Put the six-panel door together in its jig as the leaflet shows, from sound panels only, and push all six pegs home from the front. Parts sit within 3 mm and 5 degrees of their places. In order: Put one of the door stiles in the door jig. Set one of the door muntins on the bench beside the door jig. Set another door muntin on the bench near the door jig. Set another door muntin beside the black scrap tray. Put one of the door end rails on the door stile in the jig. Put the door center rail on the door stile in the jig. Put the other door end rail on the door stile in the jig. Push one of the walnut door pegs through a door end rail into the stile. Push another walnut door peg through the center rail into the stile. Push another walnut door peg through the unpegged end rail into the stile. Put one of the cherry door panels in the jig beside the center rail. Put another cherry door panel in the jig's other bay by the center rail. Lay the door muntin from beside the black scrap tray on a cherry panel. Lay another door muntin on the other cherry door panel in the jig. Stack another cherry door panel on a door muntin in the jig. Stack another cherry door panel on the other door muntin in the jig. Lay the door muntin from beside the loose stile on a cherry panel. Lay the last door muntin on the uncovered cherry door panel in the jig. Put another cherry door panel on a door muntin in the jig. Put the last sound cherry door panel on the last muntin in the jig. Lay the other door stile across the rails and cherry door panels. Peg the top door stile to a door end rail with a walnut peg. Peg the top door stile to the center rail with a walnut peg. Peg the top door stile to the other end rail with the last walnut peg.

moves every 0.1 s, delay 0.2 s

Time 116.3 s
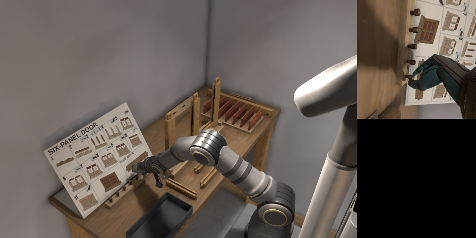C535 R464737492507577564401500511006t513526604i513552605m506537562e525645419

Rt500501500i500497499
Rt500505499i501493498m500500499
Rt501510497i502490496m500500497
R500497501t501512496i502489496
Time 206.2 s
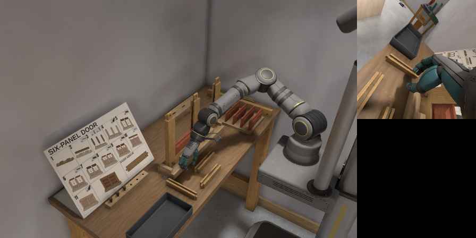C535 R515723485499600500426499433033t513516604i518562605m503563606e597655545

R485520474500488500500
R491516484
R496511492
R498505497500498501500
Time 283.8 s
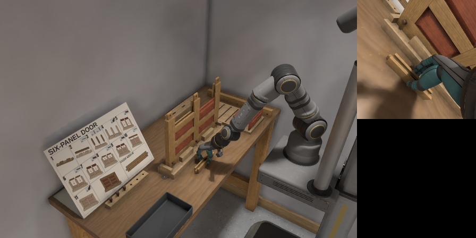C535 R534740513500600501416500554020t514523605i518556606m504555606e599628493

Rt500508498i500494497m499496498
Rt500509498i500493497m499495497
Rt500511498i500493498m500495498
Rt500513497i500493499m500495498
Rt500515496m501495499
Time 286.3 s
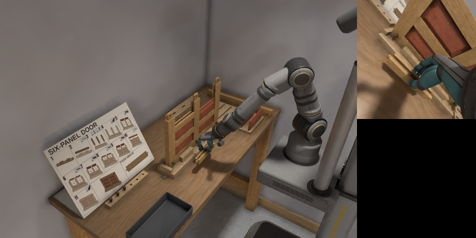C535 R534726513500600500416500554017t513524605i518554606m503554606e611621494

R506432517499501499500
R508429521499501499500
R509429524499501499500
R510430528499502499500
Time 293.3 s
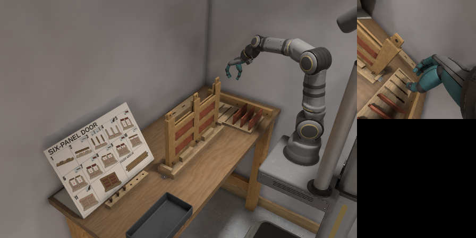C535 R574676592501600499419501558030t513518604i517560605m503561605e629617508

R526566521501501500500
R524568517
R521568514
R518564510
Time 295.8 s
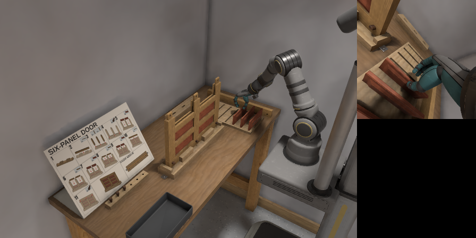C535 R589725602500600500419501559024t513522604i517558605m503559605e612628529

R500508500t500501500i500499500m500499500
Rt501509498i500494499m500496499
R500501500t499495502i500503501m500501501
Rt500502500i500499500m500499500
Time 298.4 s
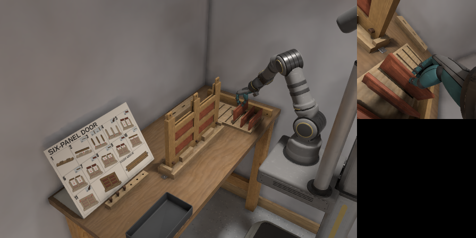C535 R589721602500600500419500559004t513531604i518547606m503547605e613627527

hold
R500498500
hold
hold
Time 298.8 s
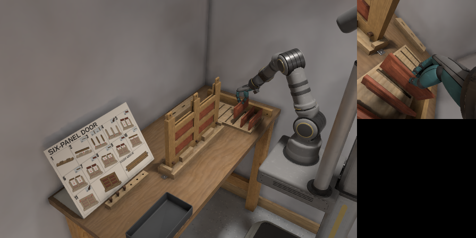C535 R589717602500600500419500559003t513531604i518547606m503547605e614626525

R497489499
R494478497
R489462494
R486450490
R482441487
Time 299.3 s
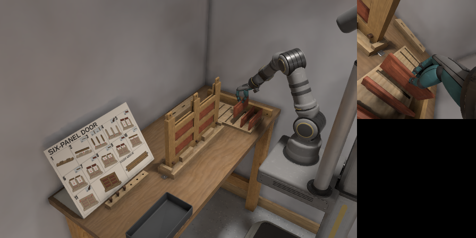C535 R589716602501600500419500559003t513531604i518547606m503547605e615625524

R479436483
R476434480
R474434477500500501500
R472436474
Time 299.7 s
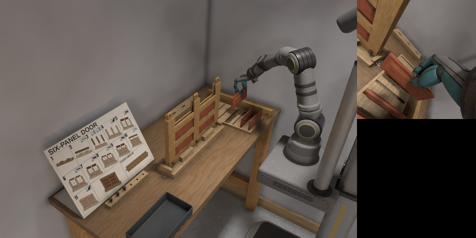C535 R583698598500600500419500559003t513531604i518547606m503547605e620620515

R471438472
R468441469500500501500
R466443466501500502500
R464447462
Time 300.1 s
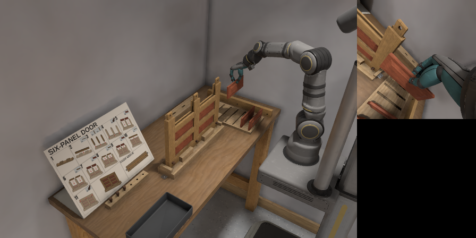C535 R575678591500600500419500559003t513531604i518547606m503547605e630617508

R462450459
R460455456500500502500
R458460454
R456465452500499502500
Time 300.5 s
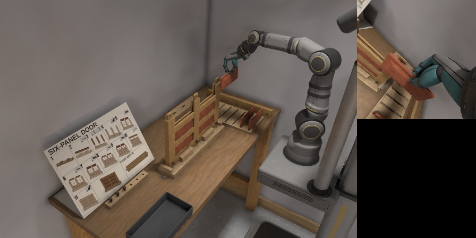C535 R564661579498600501419498559003t513531604i518547606m503547605e636616505

R454470450
R453476448501499502500
R452481446
R452486445
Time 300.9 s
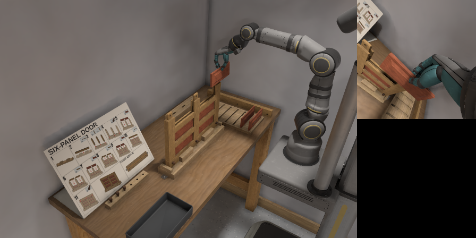C535 R550650565497600502419496558003t513531604i518547606m503547605e635616504

R451491445500500502500
R451495445
R450500445500499502500
R451504446500499502500
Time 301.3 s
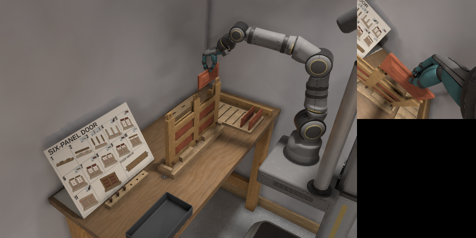C535 R535644548495600503419495558003t513531604i518547606m503547605e630617503

R452508448501499502500
R458511454
R465512462
R475513473
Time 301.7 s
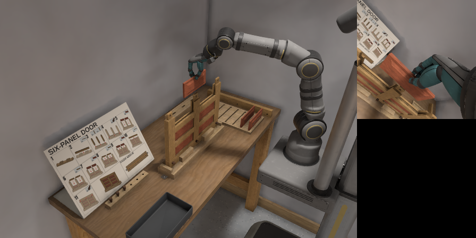C535 R521645533494600503419493558003t513531604i518547606m503547605e620618501

R485512484
R492508492
R497505497499500501500
hold
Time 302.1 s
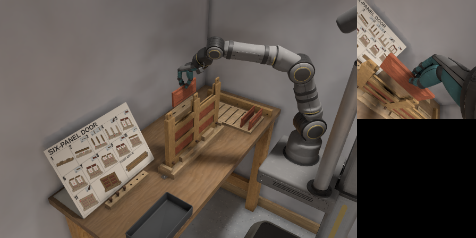C535 R510649521493600504418492557003t513531604i518547606m503547605e612620499

R500500501500500501500
hold
hold
hold
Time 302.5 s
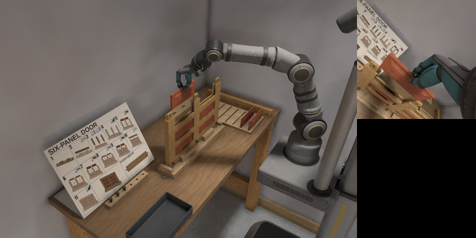C535 R509651520492600503418492557003t513531604i518547606m503547605e612621499

hold
hold
R501499502
hold
R502499503
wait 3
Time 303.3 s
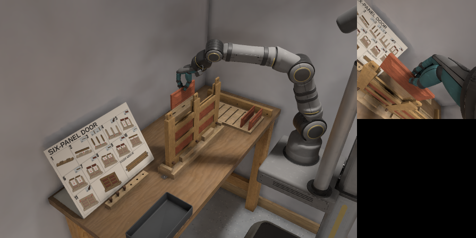C535 R509650520492600504418491557003t513531604i518547606m503547605e612620499

R500500501
hold
R500503501
R500508501500499501500
R501514502
R501519502
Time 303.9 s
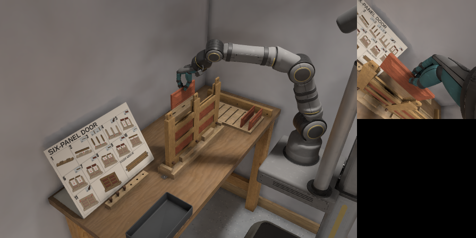C535 R509650521492600504419491557003t513531604i518547606m503547605e613620499

R501521501
R501520501
R500517501
R501514501
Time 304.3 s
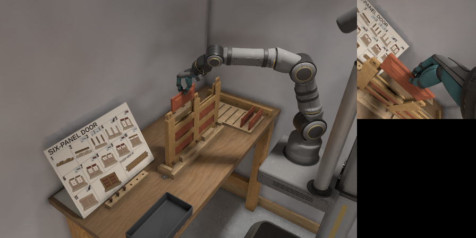C535 R509656521491600504418491557003t513531604i518547606m503547605e614620499

R500511501
hold
hold
hold
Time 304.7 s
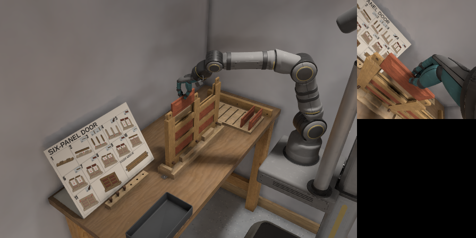C535 R509661521491600504418491557003t513531604i518547606m503547605e614620499

hold
hold
R501510501
R501521501
R501528501e500500495
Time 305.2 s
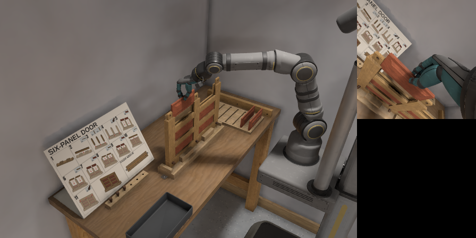C535 R509662521491600504418491557003t513531604i518547606m503547605e614620499

R500529501
R500526501
R500521501
R501514502
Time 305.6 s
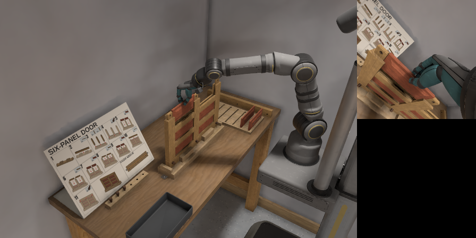C535 R509669521491600504418491557003t513531604i518547606m503547605e614620498

hold
hold
hold
R500500501
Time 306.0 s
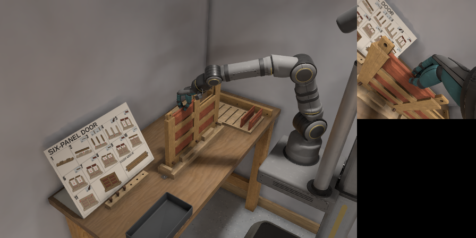C535 R509675521491600504418491557003t513531604i518547606m503547605e614620498

hold
Rt499500501i500500499m501500500
Rt499500500i500500499m501500500
R500498501t500500499i500501500m500501500
R500491501t500500499
R501484501t500499500i500502501m499502500
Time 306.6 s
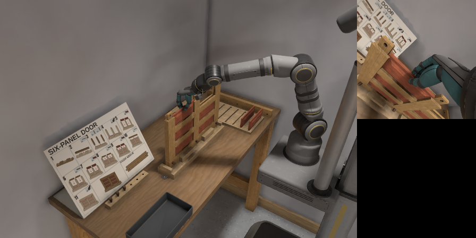C535 R509675521491600504418491557006t512530605i518548605m504548606e614620498

R506478504t500498500i500502500m500503500
R513477508t500494500i500507500m500507500
R524475515t500493500i500508499m500507499
R535473522i500506500m500506500
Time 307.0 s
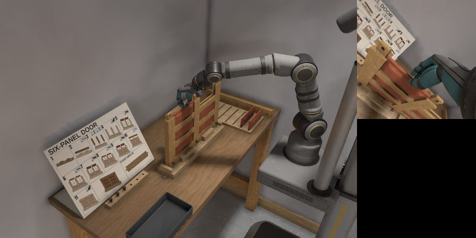C535 R510670521491600504418491557009t512528604i518550606m503550606e614620498

R546475530i500503500
R554481536500500499500
R558492541499500498500
R559502544499501498500
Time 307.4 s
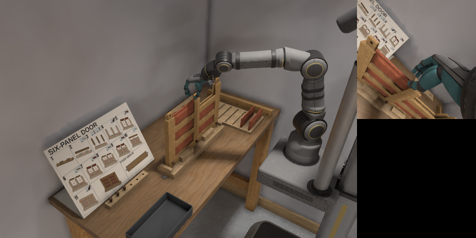C535 R518663526491599504418490557022t512522604i518557606m503557605e623617500

R557513545499501497500
R555521545
R553528545
R551533545499501498500
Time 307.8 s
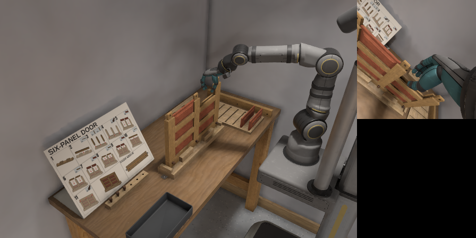C535 R539663541492600503418492557022t512522604i518557606m503557605e638616503

R549537545499501497500
R547539544e519505507
R546541543499501497500e515504509
R545542543
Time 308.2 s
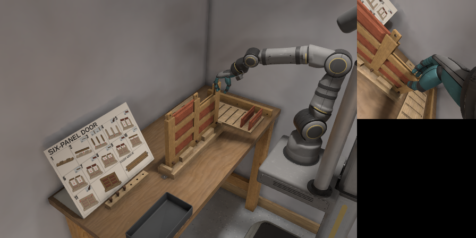C535 R555673554495600502419494558022t512522604i518557606m503557605e648617504

R544544543499501498500
R543545543499501498500
R543546542
R543546542500501498500
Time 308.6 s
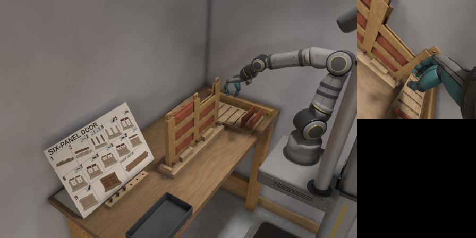C535 R567685566496600501419496558022t512522604i518557606m503557605e653619507

R543546542500501498500
R542547542
R541548542500501498500
R540548540
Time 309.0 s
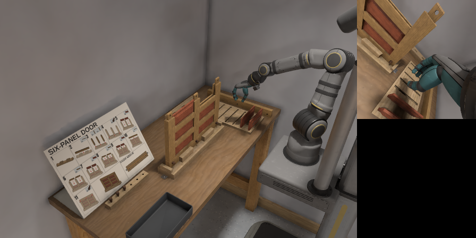C535 R582700580498600500419498559022t512522604i518557606m503557605e654620514

R536544535500501498500
R530539528
R520531519
R512524512500500499500
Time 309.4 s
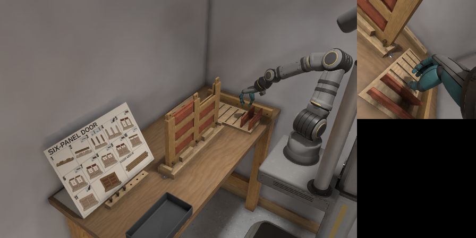C535 R594715592499600500419499559022t512522604i518557606m503557605e659626526

R506515506
hold
hold
hold
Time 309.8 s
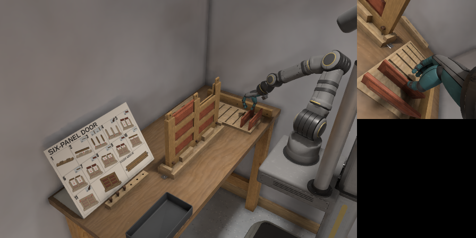C535 R599722596500600500419500559022t512522604i518557606m503557605e661631532

hold
hold
hold
R499500500
R498500500
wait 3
R500507500
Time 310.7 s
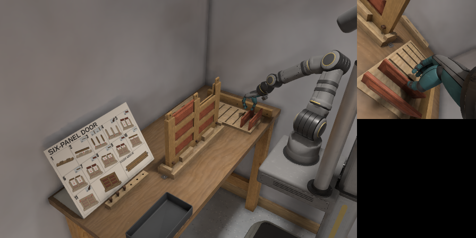C535 R598722596500600500419500559022t512522604i518557606m503557605e661631532

R500514500
R500520499
R500520499
R500515500
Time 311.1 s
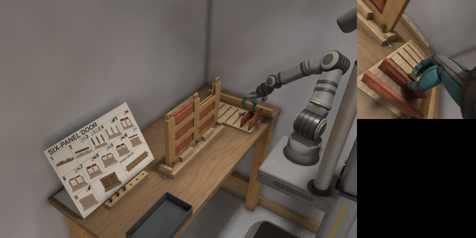C535 R599725596500600500419500559022t512522604i518557606m503557605e661631533

hold
hold
hold
R499500500
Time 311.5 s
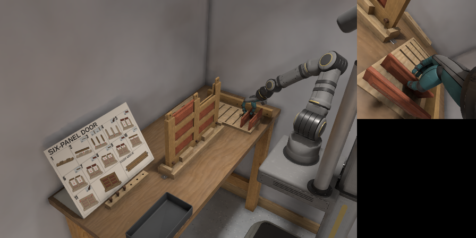C535 R599729596500600500419500559022t512522604i518557606m503557605e661633536

hold
Rt501506501i500494500m500494500
Rt501509500i500493500m500492500
Rt501508500i500493500m500492500
Ri500494500m500494500
hold
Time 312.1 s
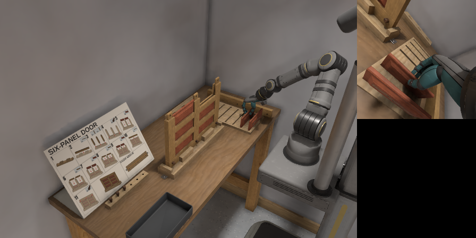C535 R598729595500600500419500559012t513527605i518552606m503551606e661633536

Ri500497499m500497499
Rt500503500m501497499
Rt500504500i499497499m501496498
Rt499506500i499497499m501496498
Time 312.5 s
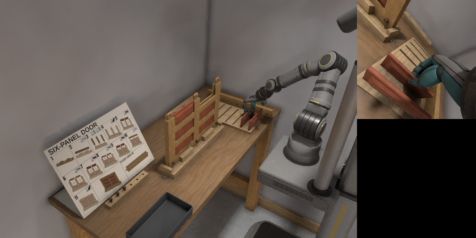C535 R598729595500600500419500559006t513529605i518548606m503548606e661633536

Rt499507499i499496499
Rt500508498m500496498
Rt500507497
hold
hold
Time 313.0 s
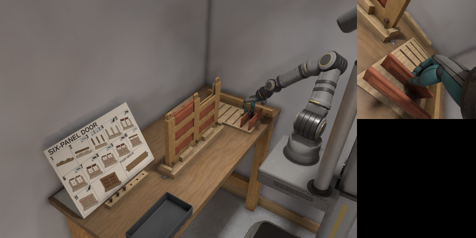C535 R598729595500600500419500559004t513530606i517547605m504547605e661633536

hold
R500492500
R500484500
R500474500
R500469500
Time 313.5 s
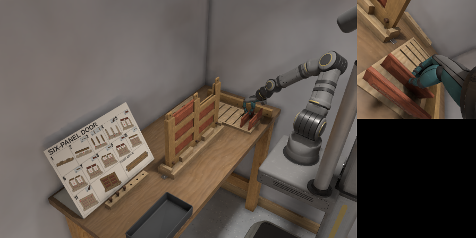C535 R598729595500600500419500559004t513530605i517546605m504546605e661633536

R500470500
R499476500
R499484500
hold
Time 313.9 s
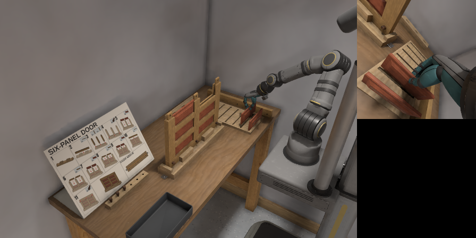C535 R599721595500600500419500559004t513530605i517547605m504546605e662630531

hold
hold
hold
R495491498
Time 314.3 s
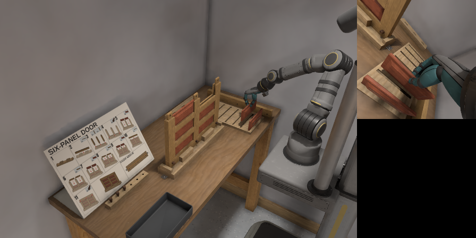C535 R598717595500600500419500559004t513530605i517547605m504546605e662629529

R489480495
R481466489
R475455485
R470447480500499500500
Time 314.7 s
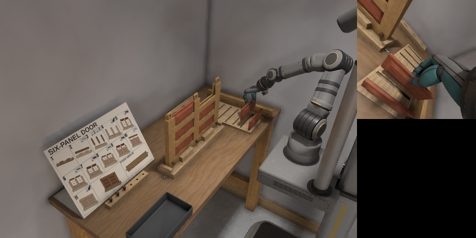C535 R597713594500600500419500559004t513530605i517547605m504546605e661628528

R468442477e489485470
R467439474499498501500e491488471
R467439472e494491473
R467439470
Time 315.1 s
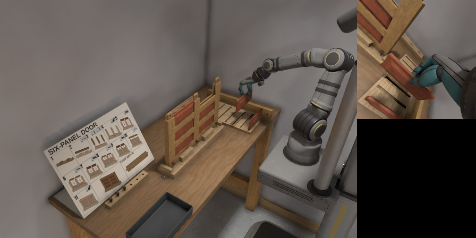C535 R588697589500600501419499559004t513530605i517547605m504546605e657623519

R466439469499499501500
R466440468
R465441467499499501500
R464443466
